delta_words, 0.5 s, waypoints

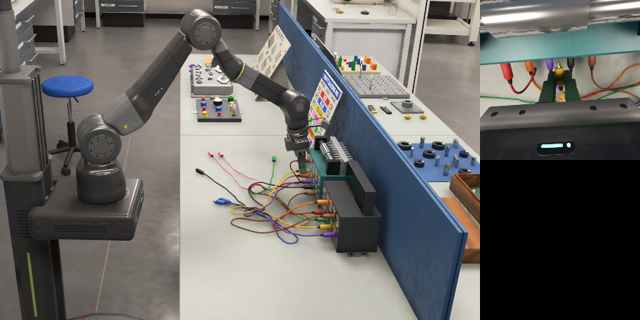R 231 839 1796, 19 98 2, 9 0 -100, 12. Base. Camera 1786, 1 41 91, 100 -3 0

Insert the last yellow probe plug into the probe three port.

R right 6 down 2 tipaway 0 close 12 B500500500
